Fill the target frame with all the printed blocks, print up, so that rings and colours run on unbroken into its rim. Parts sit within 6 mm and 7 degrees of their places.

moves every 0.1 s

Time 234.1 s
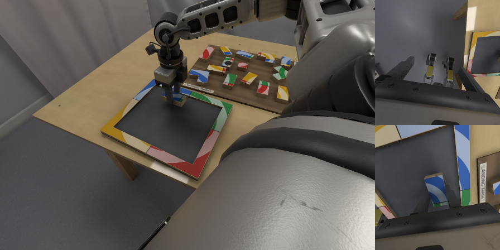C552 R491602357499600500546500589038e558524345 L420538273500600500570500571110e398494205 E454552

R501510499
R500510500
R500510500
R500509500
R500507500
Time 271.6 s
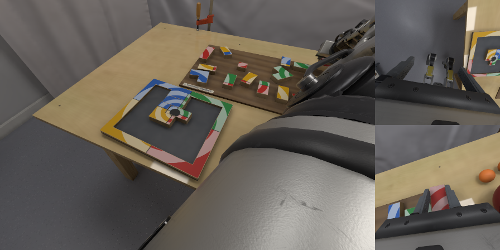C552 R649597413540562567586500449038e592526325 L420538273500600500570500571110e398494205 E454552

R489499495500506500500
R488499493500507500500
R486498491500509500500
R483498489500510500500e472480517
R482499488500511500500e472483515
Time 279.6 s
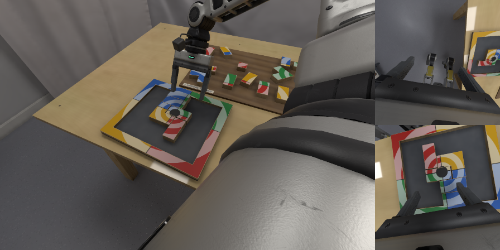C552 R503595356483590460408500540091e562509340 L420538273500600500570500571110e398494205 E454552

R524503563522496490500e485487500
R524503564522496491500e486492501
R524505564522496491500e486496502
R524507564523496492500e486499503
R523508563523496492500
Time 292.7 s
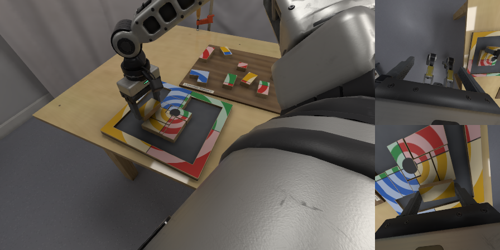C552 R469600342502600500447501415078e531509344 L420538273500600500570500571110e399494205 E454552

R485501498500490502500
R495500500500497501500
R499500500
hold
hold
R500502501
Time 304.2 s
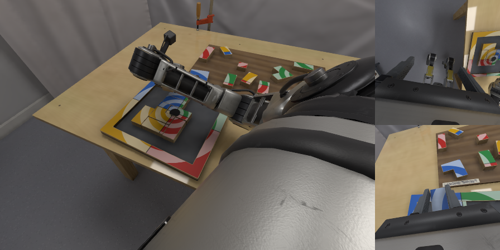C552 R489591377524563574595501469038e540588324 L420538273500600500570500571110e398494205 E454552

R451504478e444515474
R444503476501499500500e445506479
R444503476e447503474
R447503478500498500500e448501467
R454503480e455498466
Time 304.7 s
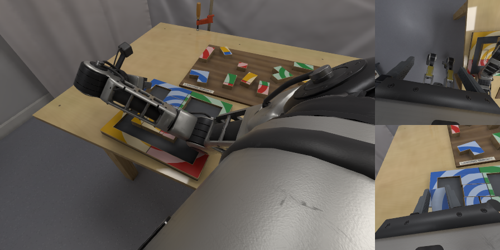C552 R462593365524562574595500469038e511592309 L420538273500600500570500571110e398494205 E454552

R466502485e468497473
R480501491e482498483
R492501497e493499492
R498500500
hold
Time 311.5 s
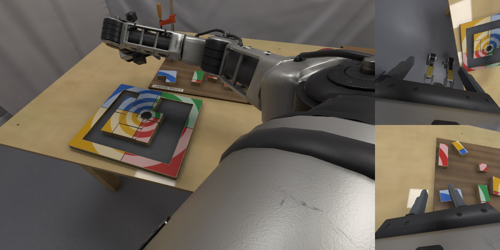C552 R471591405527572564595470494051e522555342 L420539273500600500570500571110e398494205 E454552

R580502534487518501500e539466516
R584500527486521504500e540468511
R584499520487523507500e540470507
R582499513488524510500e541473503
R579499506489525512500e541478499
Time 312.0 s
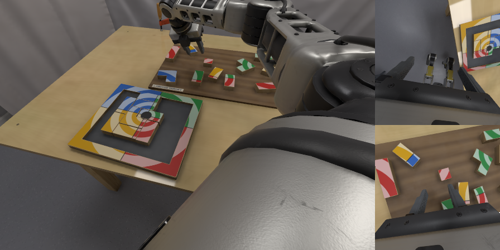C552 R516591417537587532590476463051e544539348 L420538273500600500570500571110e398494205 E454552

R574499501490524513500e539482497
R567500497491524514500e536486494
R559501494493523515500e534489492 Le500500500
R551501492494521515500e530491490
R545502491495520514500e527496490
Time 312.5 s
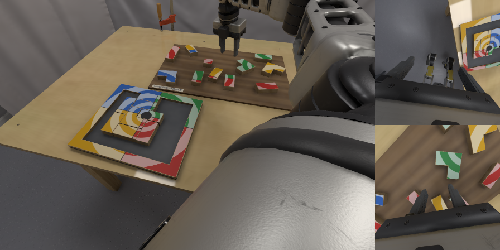C552 R548592414520598507571490431051e563532344 L420539273500600500570500571110e398494205 E454552

R538502492497518513500e524497490
R531502492498515512500e521496491
R524502493498512510500
R519502494498510507500
R513502496499507505500
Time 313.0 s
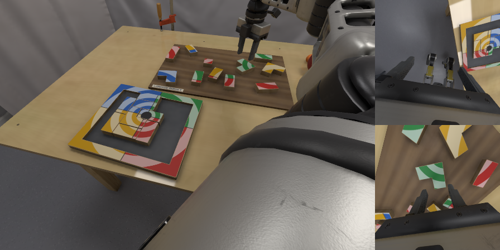C552 R562593410502600500553499415051e573531340 L420538273500600500570500571110e398494205 E454552

R507501498500504503500
hold
hold
R500517500499500500500
R501531499
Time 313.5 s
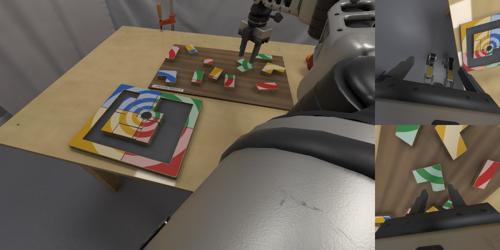C552 R563598410500600499551499414051e574532339 L420538273500600500570500571110e398494205 E454552

R501525500
R500508500
hold
hold
R499506500
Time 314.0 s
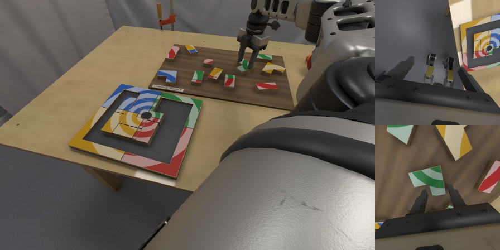C552 R563602410500600500551500414051e573534340 L420538273500600500570500571110e398494205 E454552

R499511499
R499512499
R499508500
R500504500
R500501500
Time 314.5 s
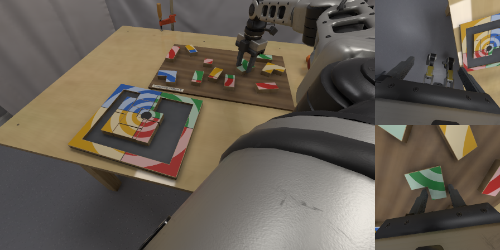C552 R563606409500600499551499414051e572535340 L420538273500600500570500571110e398494205 E454552

hold
hold
R500500500500500500460
R500500500500500500460
R500500500500500500462
hold
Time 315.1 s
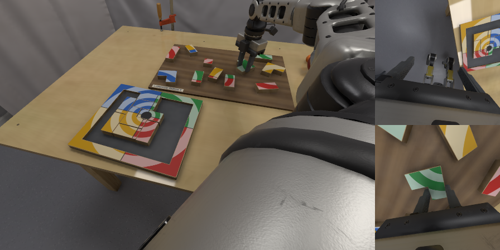C552 R563606410500600500551500414038e572535340 L420538273500600500570500571110e398494205 E454552

R500493500
R500479500
R495474496501505501500
R486482490500513500500
R474491483500522500500
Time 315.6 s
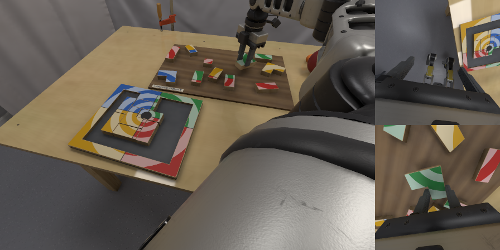C552 R559598407500600500540500408038e576533338 L420538273500600500570500571110e398494205 E454552

R462493477500531500500
R455492471500538500500
R452492469499542501500e504495497 Le500500500
R451495468499543501500
R451496469499543501500
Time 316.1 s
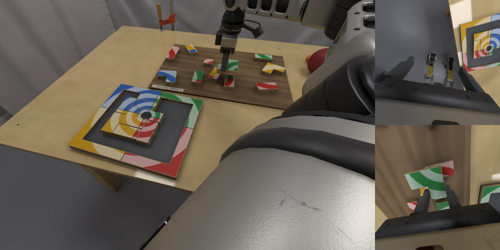C552 R535594391500600501470501405038e580531335 L420538273500600500570500571110e398494205 E454552

R451498468499542500500
R450499468499542500500
R451501468500543501500
R451502468500543501500
R451504468499542501500e474492512
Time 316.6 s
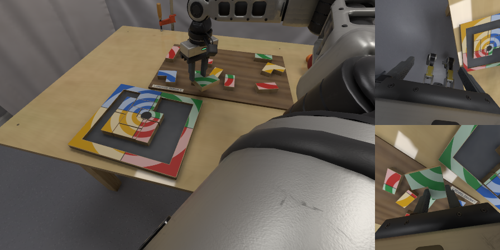C552 R511594376500600501416500446038e573530340 L420538273500600500570500571110e398494205 E454552

R451505469499542501500e470492513
R452506470500542500500
R454508470500540500500
R461507474500535501500
R471505481500526501500
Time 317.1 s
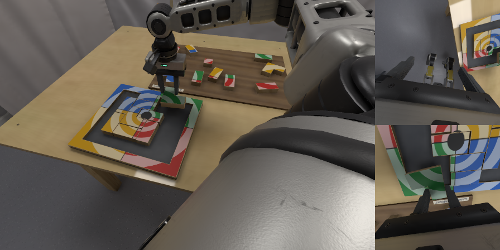C552 R486598359500600501402500520038e556528346 L420539273500600500570500571110e398494205 E454552

R483504489499516501500
R493502496
R499500499500502500500
hold
hold
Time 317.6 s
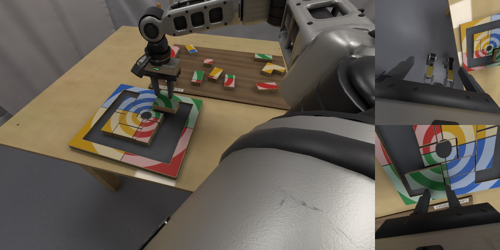C552 R482599358500600501405500530038e552528347 L420538273500600500570500571110e398494205 E454552

R500503501
R500505502
R500508501
R500508500
R499506498e499497500
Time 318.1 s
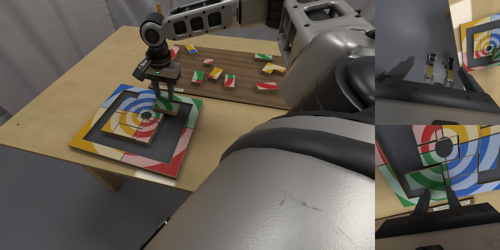C552 R482602358500600501404500529038e552529347 L420538273500600500570500571110e398494205 E454552

R499503497e499497500
R499501497
R500502499
R500504500
R500505500
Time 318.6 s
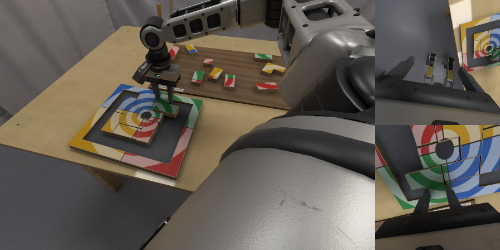C552 R482604357500600500404500529038e551528347 L420538273500600500570500571110e398494205 E454552

R499504501
R498503502
hold
hold
hold
R500500500500500500513
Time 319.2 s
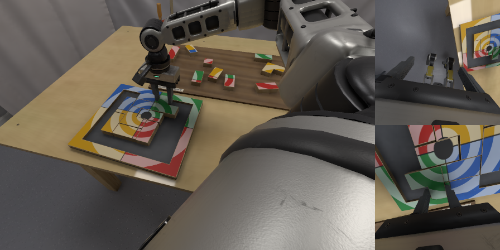C552 R482605357500600501404500529038e550529347 L420538273500600500570500571110e398494205 E454552

hold
hold
hold
R500494500
R500484500
R505481503
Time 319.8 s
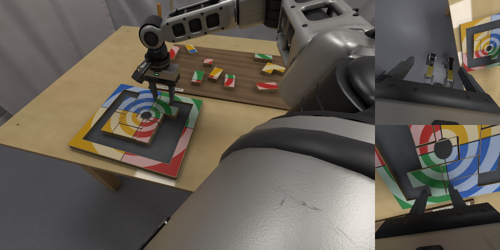C552 R482602358500600501404500530051e551528347 L420538273500600500570500571110e398494205 E454552

R515487507
R529493513500499500500
R542493520500498500500
R549493524500498500500
R551495525500498500500
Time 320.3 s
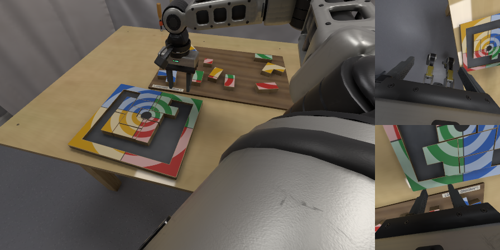C552 R498596366499600501404499527051e566529343 L420538273500600500570500571110e398494205 E454552

R552498525500498499500
R552501525500498499500
R551503525500498500500
R551506525500498500500
R551508524500498499500
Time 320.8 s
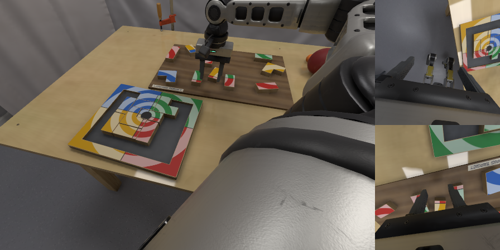C552 R526597379499600500403499524051e582532334 L420538273500600500570500571110e398494205 E454552

R549510523
R540509519500499500500
R529508514500499500500
R517505509
hold
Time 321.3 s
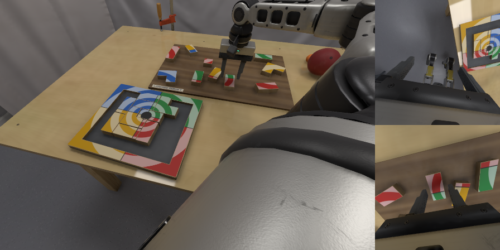C552 R544601388500600500402500522051e587534330 L420538273500600500570500571110e398494205 E454552

hold
hold
hold
R500506500
R499511499
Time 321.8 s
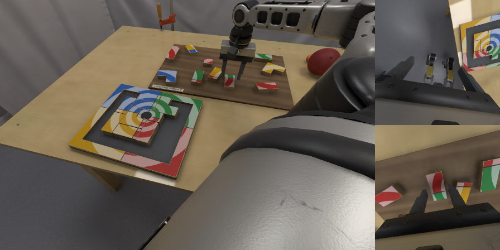C552 R545603388500600500402500522051e587534331 L420538273500600500570500571110e398494205 E454552

R499512499
R500508500
R500505500
hold
R500500500
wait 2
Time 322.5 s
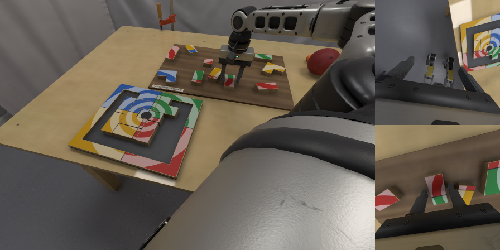C552 R545606388500600500402500522051e586534331 L420538273500600500570500571110e398494205 E454552

hold
R500500500500500500460
R500500500500500500460
R500500500500500500461
hold
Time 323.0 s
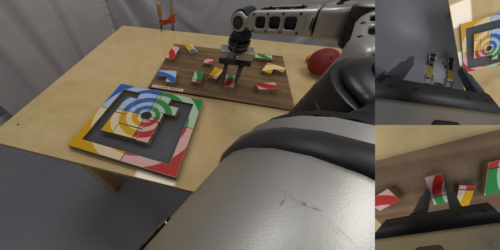C552 R545606388500600500402500522038e586534331 L420538273500600500570500571110e398494205 E454552

R500492500
R500478500
R495474495
R488483488
R477491479500501499500
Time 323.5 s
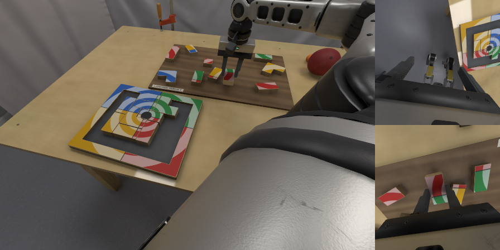C552 R541598384500600500402500522038e588534330 L420538273500600500570500571110e398494205 E454552

R467492469
R460491462500501500500
R458493460499502501500
R458496460499502501500
R458497461
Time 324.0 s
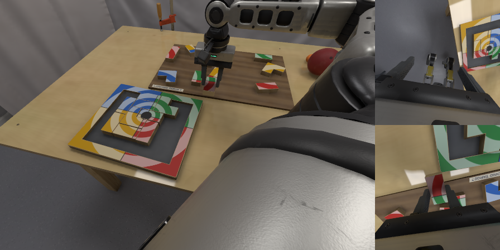C552 R520594364500600501403500525038e585533332 L420538273500600500570500571110e398494205 E454552

R458499461499501500500
R458501460499502500500e475495516
R459503460500502500500e471494517 Le500498500
R459505461500502501500e466495517
R459507462e463496517
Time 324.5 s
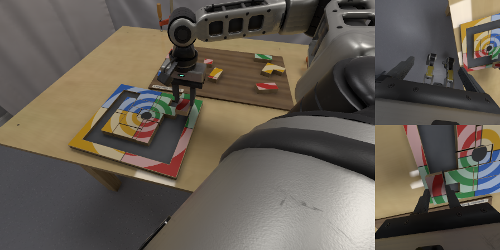C552 R498596343500600500404500528038e571531341 L420539273500600500570500571110e398494205 E454552

R461508463500501500500
R468508469500501500500
R476507478
R486504487499501501500
hold
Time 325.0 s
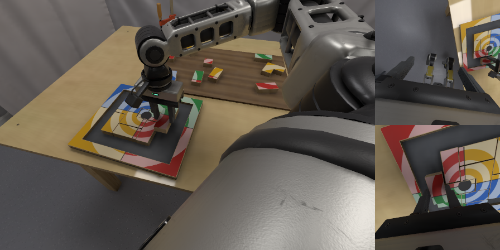C552 R485599331500600500404500529038e554531346 L420538273500600500570500571110e398494205 E454552

R499500499
hold
hold
R500502500
R500505500
R500507500
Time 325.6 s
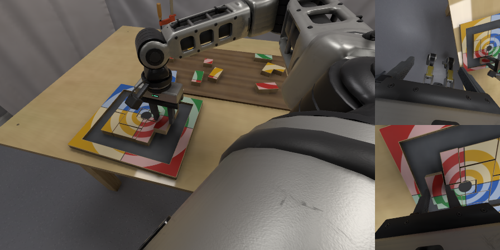C552 R485600331500600500404500529038e554531346 L420538273500600500570500571110e398494205 E454552

R500509500
R500510500
R500510501
R499506502
R498503503
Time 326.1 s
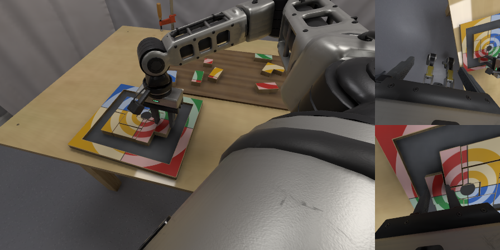C552 R484604331500600500404500529038e553533347 L420538273500600500570500571110e398494205 E454552

hold
hold
hold
R500500500501500500513
hold
R500500500500500500500
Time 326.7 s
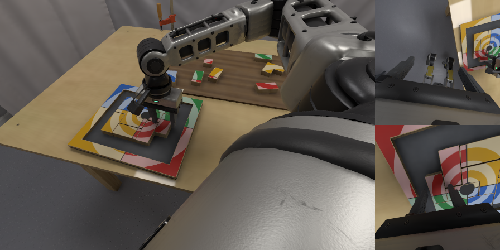C552 R484605332500600501404500529051e553533347 L420538273500600500570500571110e398494205 E454552

hold
R500494500
R500485500
R503482506
R508488516501500499500
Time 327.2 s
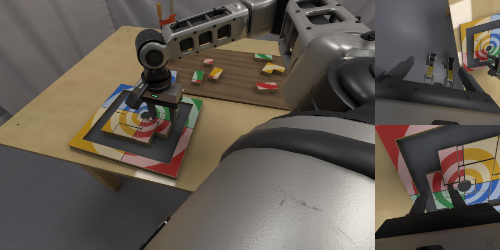C552 R485600333500600500404500529051e554532346 L420538273500600500570500571110e398494205 E454552

R514493530502499499500
R520494545504499499500
R524493554504499499500e522497493
R525494556504499498500e521496493
R525496556505499498500e517498494
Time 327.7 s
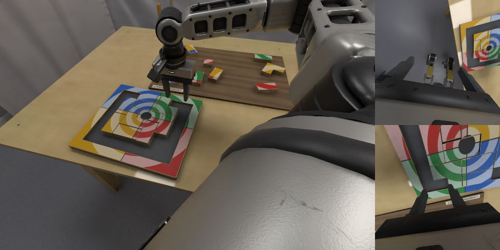C552 R494597353501600505404500528051e565531343 L420539273500600500570500571110e398494205 E454552

R526498556505499499500e512500495
R526498556505499499500
R525500556505499498500
R524502556505499498500
R524503556505499499500
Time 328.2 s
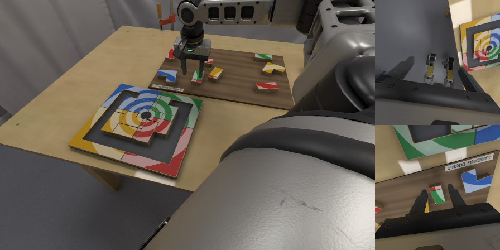C552 R509596386504599514403500526051e568531342 L420538273500600500570500571110e398494205 E454552

R525504556505499499500
R525506556505499499500
R524507555505499499500e481501506
R522508552505498499500
R518507544505499499500
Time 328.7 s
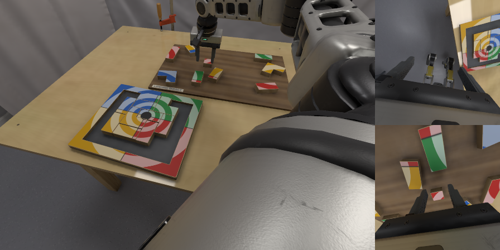C552 R522599415505597522403500524051e560533345 L420539273500600500570500571110e398494205 E454552

R513507532504499499500
R507504519
hold
R499500502
hold
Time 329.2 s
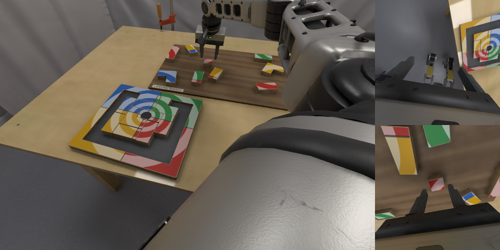C552 R526601424506597525403500523051e554535346 L420539273500600500570500571110e398494205 E454552

hold
R499507500
R500512501
R500513501
R500509500
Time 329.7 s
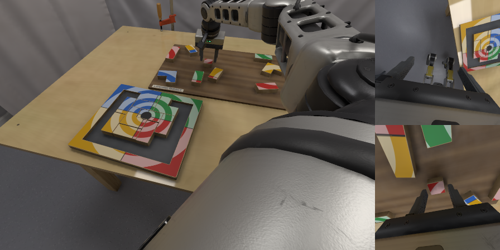C552 R526605424506597525403500523051e553537347 L420539273500600500570500571110e398494205 E454552

hold
R500501500
hold
hold
R499500500500500500460
R499500500500500500460
